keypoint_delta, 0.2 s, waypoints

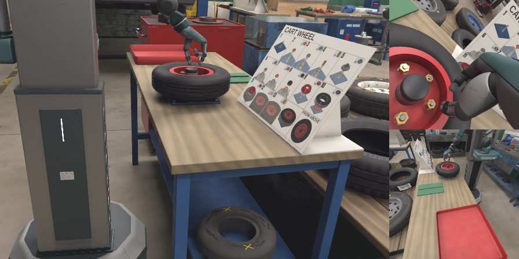R 17 300 1398, 0 100 -3, 98 0 18, 12, tips 15 27 124, 15 66 125, 6 44 74. Base. Camera 1261, 2 39 92, 100 -5 0

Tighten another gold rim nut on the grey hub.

R503495494499500515491501509t500500500i500500500m501499500 B501500500
